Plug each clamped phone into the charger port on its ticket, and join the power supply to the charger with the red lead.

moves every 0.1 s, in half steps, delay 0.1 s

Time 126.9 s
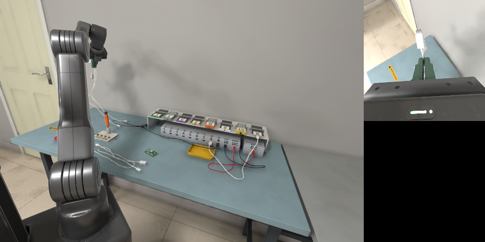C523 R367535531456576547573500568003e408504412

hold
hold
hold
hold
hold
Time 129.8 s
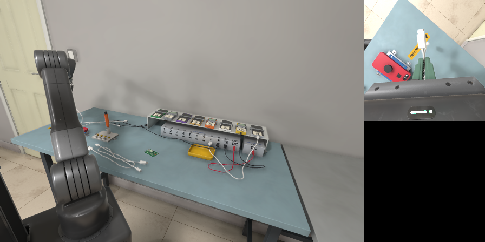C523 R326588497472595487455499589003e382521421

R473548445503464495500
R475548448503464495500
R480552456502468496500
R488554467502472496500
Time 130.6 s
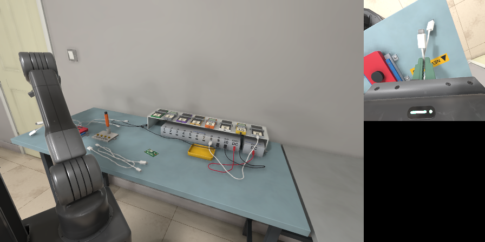C523 R318611481484597481422500563003e373524417

R511536510500496500500
R509536509
R509532509500498500500
R508524506500498500519
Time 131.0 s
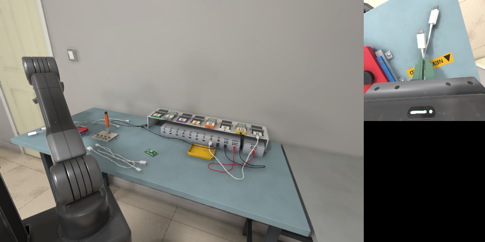C523 R319620484485597480420500561003e372527420

R505514503500498500500
hold
hold
hold
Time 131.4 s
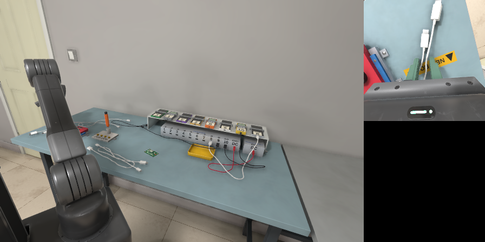C523 R320623485485597480420500560022e371529422

hold
hold
hold
R503498499
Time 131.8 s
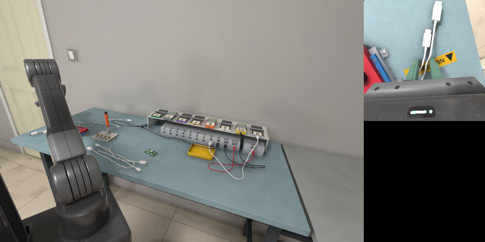C523 R320623485485597480420500560022e371529422

hold
hold
R502500501
hold
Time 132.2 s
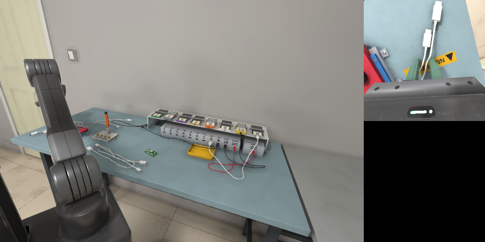C523 R320623485485597480420500560022e371529421

hold
R503498499
hold
hold
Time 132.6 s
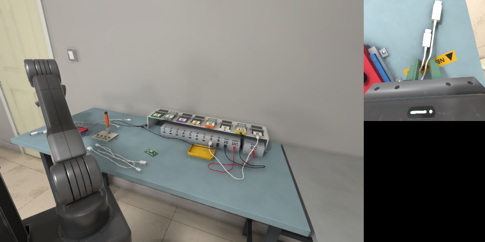C523 R320623485485597480420500560022e371529422

hold
hold
hold
hold
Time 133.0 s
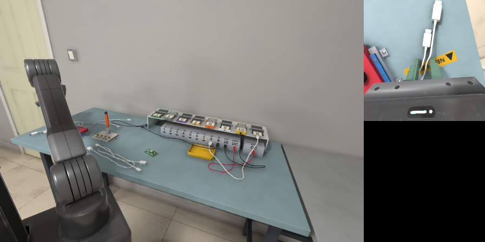C523 R320623485485597480420500560022e371529422

hold
hold
hold
hold
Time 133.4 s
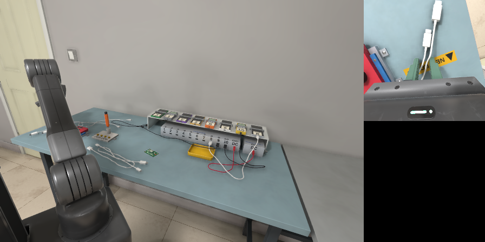C523 R320623485485597480420500560022e371529422

hold
hold
hold
R503482499
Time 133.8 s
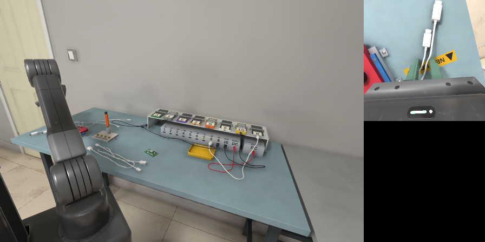C523 R320623485485597480420500560022e371529422

R505466498
R514452499500508500500
R528446499499516502500
R548442498499526502500
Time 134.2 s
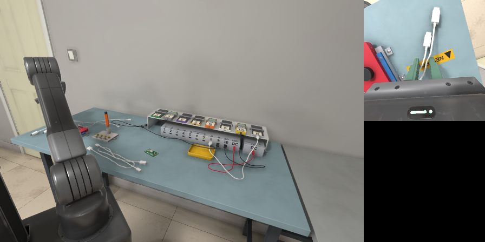C523 R321618485485597481421500561022e373526420

R569442498499536502500
R584436499498546504500
R595428500496552503484
R599424500496554503500
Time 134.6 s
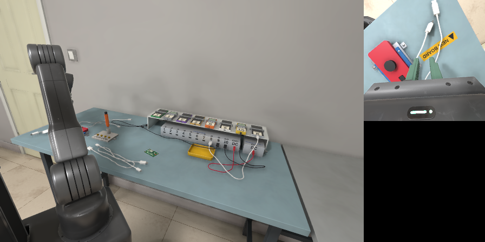C523 R335605485479596485439499580022e385514415

R603426498498556504500
R607432498498558504500
R611440500498560504500
R615452500500564504500
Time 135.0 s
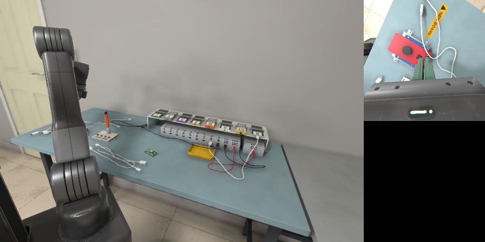C523 R356589485471596494477500597003e401502405

R619464497500566504500
R621478498500568504500
R622488501501568503500
R623494499503566504500
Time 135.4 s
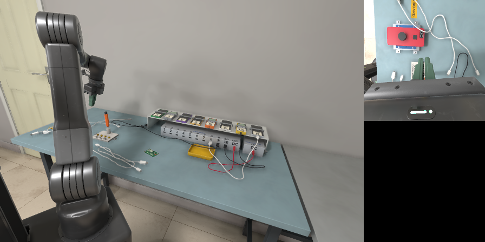C523 R382581485468594508526500597003e414494393

R623498499503566504500
R623500499504568502500
R621504498504568502500
R621512498504568502500
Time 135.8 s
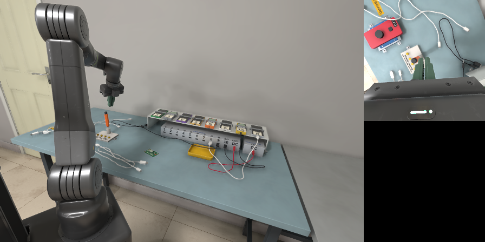C523 R408581485473593525570500572003e422490384

R623522499504568502500
R620536500504566500500
R618548499504564500500
R611560500504562500500
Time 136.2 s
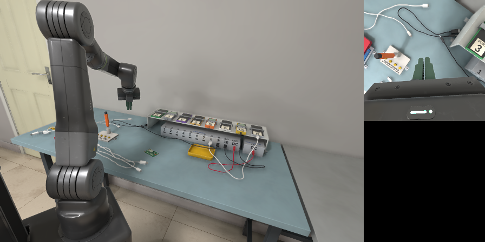C523 R434586485488592538596501529003e426490381

R605568499504558497500
R593568499504552497500
R583564501504546497500
R565560505503536499500
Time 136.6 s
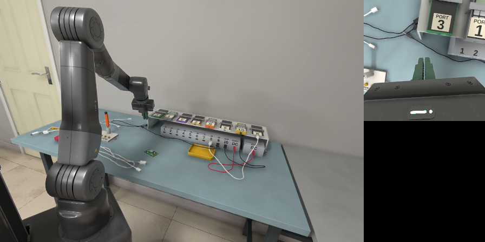C523 R456599485505591542599501487003e430492389

R546556511501524498500
R528546515501512498500
R514534516501504498500
R504518509
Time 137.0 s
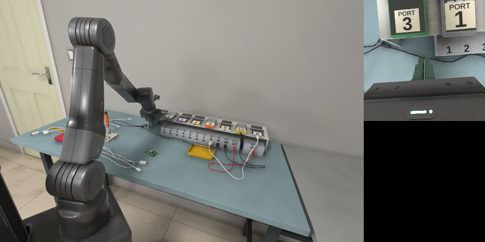C523 R467611487513590541595501468003e433496400

R501506503
hold
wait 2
R499498497
R497498496
